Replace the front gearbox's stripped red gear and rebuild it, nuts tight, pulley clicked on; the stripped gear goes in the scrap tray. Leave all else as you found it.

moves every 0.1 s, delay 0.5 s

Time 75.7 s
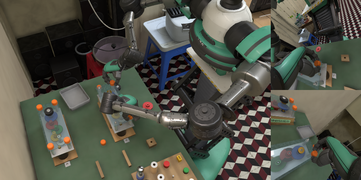C550 R472734461500600500405500530020t515529624i523563626m506564625r490540566l479539560e495680539 L493733414500600499462499407015t515468623i524437625m506438624r490460564l479461558e554665362

R501499501499456500500t501524490r500500497 L502500500500460500500t503478491i498512495m500510495l500499498
R501499501499460500500t501523491i498488496m499486494r500500497l500500498 L502500500499464500500t502481493i498510496m500509496r500499497l500499498
R501499500500462500500t501521492i498489496r500500497l500500498 L502500500499465500500t502484495m500508497l500499498
R500499500500463500500t501519493i499490497m500487495l500500498 L502500500499464500500t502485495
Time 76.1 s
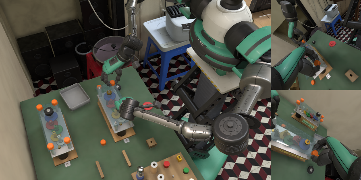C550 R473734461501600501412501453014t516534623i523563625m506563625r490540563l479539557e501670557 L493733413501600499537499407014t515467623i524438625m506438624r490460561l479461555e569662351

R500499500499463500500t501518493i499491497m501488495r500501497l500501498 L501500500499462500500t502484495i498511497r499499499l500499499
R500499500499462500500t501518494l500501498 L501500500499459500500m500509496
R500499500500459500500t501517494i499492497m500489495 L500500500499455501500t503482494i498512497m500510496r499498499
R500499499500456500500r499501499l500501499e485504479 L500500500499452501500i498512496
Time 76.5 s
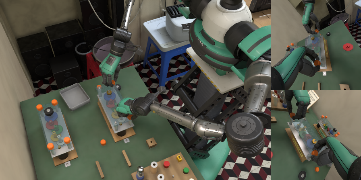C550 R472734462500600501453501412014t516533624i523562625m505563625r490540559l479540554e504665563 L493733413501600500580500440015t515467623i524437625m506438624r490459557l479459552e573656348

R500500499500452500500 L500500500499448500500
R500499499500448500500 L500500500499445500500t502484494i497511496m500509496e465520527
R500499499500445500500t501520493m499489496r500501499 L499500500499443500500t501484495i497510497m500508497
R500500499500443500500t502521492m499488495 L499499500499442499500t501484495e464521538
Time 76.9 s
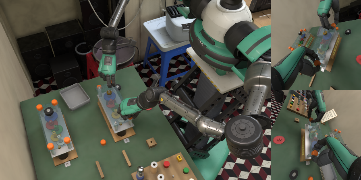C550 R472734462500600501506501400015t515532624i524562625m507563625r491541557l479541552e501665559 L494733414500600500600500493015t515467624i524437625m506438624r490458556l478459551e572663349

R500500498500443500500 L500500500499442499500t502483494e465514540
R500500498501447500500t501517495i499494499m499491497 L500500500499447499500t502487496i499507498m500505498e467499536
R501500498501466500500t500506499i500498500m500497499 L500499500499466499500t501495499i500502499m500502499e477490522
Rt499500500i500501500m500501500 Lt500501500i500499500m500499500
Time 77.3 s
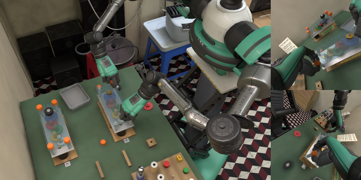C550 R472734461500600500570500429015t515532624i524561624m507563625r490542556l478542551e494668546 L493733414499600501577500564015t515468624i524438625m506439624r490457556l478458551e560671359

R501500499t499499500m500502500 Li500498500m500499500
R501500499501504501500t499499500i500502500m500502500 L500500500499504500500t501502500i500498500m500498500e499495499
R500500500500520501500t499499500i500502500m500503500 L500500500499520500500t501502500i500498500m500498500e505488489
R500500501500537500500t499498499i500503500m500503500 L501500499500538500500t500503500i500497500m500496500
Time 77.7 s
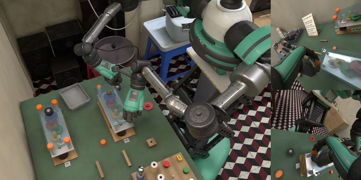C550 R472733461501600500599499490016t516531624i524562625m506562625r490543556l478542551e488669529 L493733414500600501519499598016t514469624i524438625m506439624r490457556l478458551e548672372

R501500502500550500500i500501500 L502499500500550500500t500503500
R502500502500556500500i500501500r500500501e517495549 L502500500500555500500e530479465
R501499501499559500500t500498500m500501500r500499502l500500503 L502500500500558500500r500501502l500501501
R501499501499558500500i500501500r500498506l500499503 L501500499501558500500r500500503e537480469
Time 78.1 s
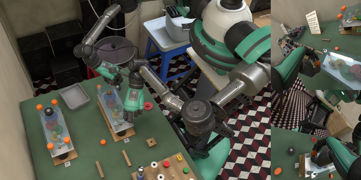C550 R472733461500600500598500481021t516529625i524564625m507565625r490543556l478542551e489669531 L493733414500600500527500596021t515472624i524435625m506436625r490457556l478458551e548670371

R501500501499553500500i500502500r500499504l500499503 L501500499501553500500l500500501
R501500500499547500500l501498505 L501500499501547500500r500500502l501500502
R501499500499542500500r500500502 L500500500501543500500r500501501e518483489
R501499500499539500500l500500502 L500500499501539500500i500499500
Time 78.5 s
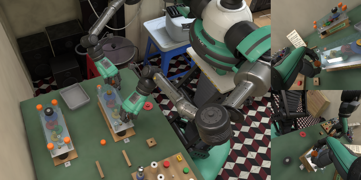C550 R472734461500600501558501419025t515527624i524566625m507567625r490542557l478542552e495667549 L493733414500600499586500551026t515474624i524433625m506433625r490458556l478459551e559662357

R501499500499537500500r500500502l500500502 L500501499501536499500
R501500499500535500500r500500502 L500501499501535499500
R500499499500533500500r500500502 L500500500500533500500
R500500499500531500500r500500502 L499500499500530501500
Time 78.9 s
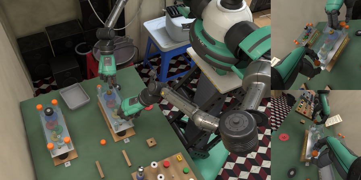C550 R472734462500600501493501400027t515526624i524568625m507568625r490541561l479540557e502664561 L494733414500600499599500484026t515474624i524433625m506433625r490458560l478459553e570655349

R499500500500530500500r500500502 L499500500500529500500e499521500
R499499500500531500500 L499500501501531500500e502536499
R500499499500538500500 L500500500501540500500r500501501l500501501e496544505
R500500499500547500500 L500499499501548500500
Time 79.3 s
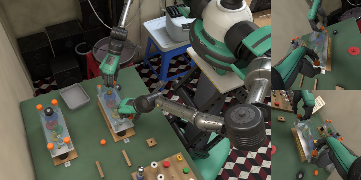C550 R473734461500600501446501416027t515526624i524568625m507568625r490541564l478539559e504664563 L494733414500600500579499438027t515474624i524432625m506433625r490458560l478459554e570647350

R499500499500554500500 L500500500501554500500r500500502l500500502
R499500499500557500500e482524452 L498499501500557500500m500499500r500500502l501500503
R499500500500555500500 L498500502500556500500r500500502l501501504
R499500500501550500500m500499500 L499499501500550500500t500499500i500501500m500500501r500501504l501501504
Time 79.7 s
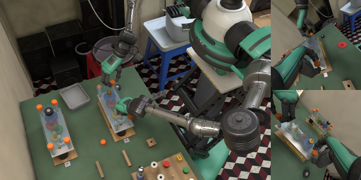C550 R473733462501600500414501450027t515526624i524568625m507568625r490541566l478540559e502669558 L493733413500600499543499410027t515474624i524432625m506433625r490459560l478460554e569659350

R501501500501533499500t500503500i499497500m500495500 L500500500500533500500t500496500i500504500m500504500
L500499500m500504500
Ri500497501m500495500 Lt500496500i500504500m500505500
Rt499503501i500497501 Lt500496500i500504500m500504500
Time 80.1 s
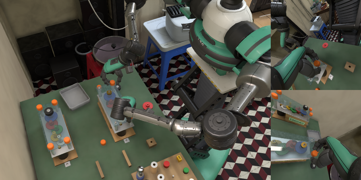C550 R472733461500600499403500524027t515526624i524568625m507568625r490541566l478540559e495678541 L493733414500600500467500405027t515474624i524432625m506432625r490459563l479461557e556666361

Ri500496500m500499500 L500500500i500501500m500501500
Rt500504501 Lt502484495i499506498m500506497r500500498l500500498
Rt501508497i499494498m499494498r500500499 Lt503472489i498512495m499511494r500500497l501500497
Rt502519493i498490497m499489496r500500497l500500498 Lm499512494r500500497
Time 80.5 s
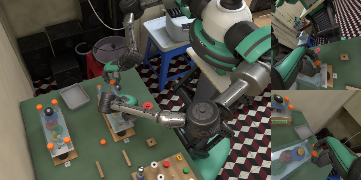C550 R472733461500600500414500551021t516528624i524565625m507564625r490541566l478540559e495683534 L493733414500600501442501419020t515471624i524436625m506436625r490460566l479461560e550667367

R500500500500492500500l501500497 L501499501499492500500i498513496m499513495r500500497l501499497
R501500500500471500500t502517495i499489497r500500497e501485525 L501499500499471500500t502481493i498510497m500510496r500500497e520496479
R501499501500452500500t502516495r500500497l501501498 L501499500500452501500t501483495i499508498m500509497l500500498
R502499501500443500500i499491497l500500498 L501499500500444501500t501485495i499507498m500507497r500499497l500500498
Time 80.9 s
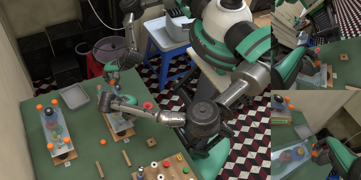C550 R472733461500600500414500551017t515531625i524563626m506563626r490541566l478540559e495683533 L493733414500600500442500419016t515468624i524438625m506438625r490460564l479461558e550666367

R502499500500443501500t501514495m500493497r500500497l500500498 L501500499500444500500t501484495m500508497l500500498e539491470
R502499500500445500500t500512496i498492497l500500498 L501500499500447500500t501483495r500499497l500499498
R502499501500448500500t500511497i498493498m500494498r500501497l500501498 L501500499500451500500l500499498
R502500501499453500500i498492498m500493497l500501498 L501500499500457501500r500499498
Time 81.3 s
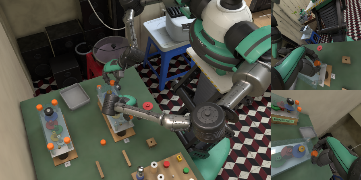C550 R472733461501600500401500517015t515531624i524562625m506561625r490541562l479540556e496678543 L493733414500600499475499403015t515469624i524439625m506438625r490460561l479460555e557666360

R502500500499457499500t501513496i499491497m500492496r500501498l500501498e507483514 L502500499500461501500t502484495l500499499e513491493
R502500500500459499500 L502501499500462500500t502485495i498506498r500499499l500499499
R501500501500461499500t502511497m500491497r499501499l500501499 L501501499500461499500t502486496m499508497r499498499
R501500501500462500500 L501500500499460500500t502487496
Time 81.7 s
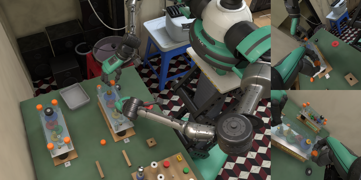C550 R472733461500600501418501442015t515532624i524563625m506562625r490541559l479540553e502669559 L493733414501600499548499412016t514469624i524439625m506438625r490459557l478460553e570661350

R501500500500462500500t502513496m500491497r499501499 L501500500499459500500t501486496m500508497
R501500500500459499500r500501499 L500500500499456500500
R501500500500456499500i498492498 L500500499499452500500t501485495i499508497
R501500500500452499500t502513496m500492497 L500500500499447500500
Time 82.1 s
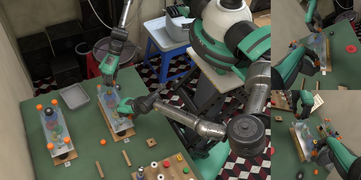C550 R472734461500600501465501406015t514532624i524562625m506562625r490542557l478541552e504663562 L493733414501600500586500450016t515468624i524438625m506437625r490458556l478458551e575659348

R500500500500449500500 L500500500499444500500e465519526
R500500500500445500500t502512496m500493497e479506457 L500500499499443500500e460513532
R500500500501443500500i499493498 L500500499499442499500t502483494i499507498m499509496
R500500499501442501500 L500500500499442499500t502482494e465512539
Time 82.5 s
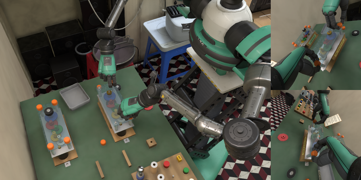C550 R472733461500600500522500402015t515531624i524562625m506561625r490543556l478542551e500665557 L494733414500600500600500509016t515469624i523438625m506437625r490457556l478458551e571667351

R500500499501446501500t501509498i499495499m499495499 L500500500499446499500t501486496i499505499m500506498e467498534
R500500499501466500500t500503500i499498500m500499500 L500499500499466500500t500495499i499502500m500502500e477488521
Rt499500500i500501500m500501500 Lt500501500i500499500m500499500
Rt499499500i500501500m500502500 Lt500501500i500499500m500499500
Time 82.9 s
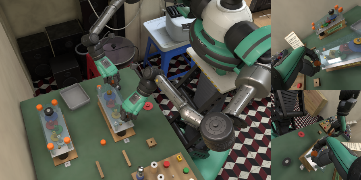C550 R472733461500600500583500445016t515531624i524562625m507561625r490543556l478542551e492668541 L493733414500600500563500578016t515469624i524439624m506438625r490457556l478458551e557674363

R500501500500505501500t499498500i500502500m500502500 L501500499500504500500t501502500i500498500m500498500e500495497
R500500501500520501500t499498500i500502500m500503500 L500500499500520500500t500502500i500497500m500498500e506488487
R500500501500538500500t499496500i500504500m500504500 L500500500500538500500t500503500i500497500m500497500
R501499501499550500500t500498500m500504500r500500501e513497545 L501499500500550500500t500503500
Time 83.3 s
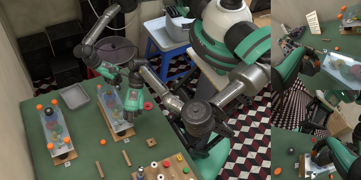C550 R472733461501600500600499492017t516530624i524563626m506561626r490543556l478542551e488668528 L493732414500600500517500599018t514470624i524438625m506437625r490457556l478458551e547672373

R501499502499556500500m500503500r500499502l500500503 L503500500501556499500e530478465
R502499502499558500500m500502500 L502499500501558500500t500501500i500499500m500499500r500501502l500500502
R501499501499558500500r500499502l501498504 L501499500501558500500r501504504l500501503e538480468
R501499500499553500500r500500502l501498503 L501500499501553500500t500499500i500499500m500499500r500501505
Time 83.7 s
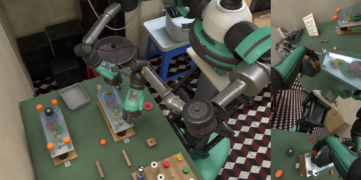C550 R472734461500600501594500466023t515527624i524566626m506565625r490543556l478542551e490669534 L493733414500600500542501591024t515473624i524435625m506434625r490457556l478458551e550668368

R501499500499548500500r500500502l500499502 L501499499501547500500i500499500r500501503l501502505
R501499500499543500500r500500502l500500502 L500500499501543500500i500499500r500500502e519483488
R501499500499539500500r500500502 L500500500501540500500r500500502l501501504
R501500500499536500500r500500502l500500502 L500500500501537500500r500500502
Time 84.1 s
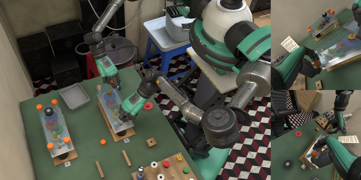C550 R472734461500600501541501409027t515526624i524568626m506568625r490542558l478541554e497666553 L494733414501600499594499533027t515475624i524434625m506433625r490459558l478459553e563660354

R501500499499535500500r500500502 L500500500501535500500r500500502
R500499499499534500500r500500502 L499500499501533500500r500500502
R500499499500532500500r500500502l501499501 L498500499501531500500r500500502
R500499500500530500500r500500502 L499499500501530500500e500519500
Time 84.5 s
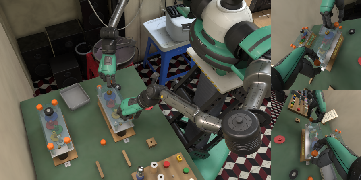C550 R472733462500600501479501402027t515526624i524568626m506568625r490542561l478540557e503663562 L494733414501600499596499471027t515474624i524433625m506432625r490459562l478461558e571653349

R499499500500532500500 L500499501501532500500e502536500
R499500499500540500500r500499501 L500500500501540500500e495542506
R500501499500549500500r500499501 L500500500501549500500r500500501
R499500499500554500500 L499499500501555501500l500500501
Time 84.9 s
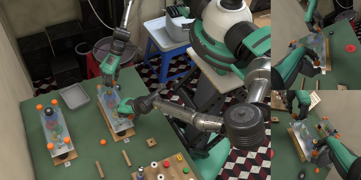C550 R473733461500600500437500423027t515526624i524568626m506568625r490542564l478540559e504665562 L493733413501600499572499431027t515474624i524433625m506432625r490459564l479461559e570649350

R498500500500557500500e483525452 L498499501501557501500
R499500500501555499500 L499500501500555500500
R500500499501549499500t500502500i500496500m500497500 L499500501500549500500t500497500i500501500m500502500
R501501499501530500500t500505500i500493500m500495500 L499500500499531500500t500495500i500504500m500505500
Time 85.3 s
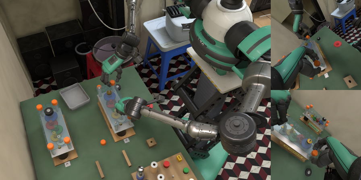C550 R473733461500600500405500468027t515526624i524568626m506568625r490541565l479539559e500671555 L494733413501600500525499403027t515474624i524433625m506432625r490459565l479461559e567663352

R501500500501512500500t500505500m500495500 L500499500t500495500
R501500501501501500500t500505500m500496500 Lt500496500i500504500m500505500
R501500500500496499500t500506499i499496499m500497499 L501500500499497500500t501496499i499501500m500502499
R501500500500478500500t501511496i498493497m500495497r500500497l500500498e500488518 L500500500499479500500t502483494i499507498m500507497r500500498l501500498e513497485
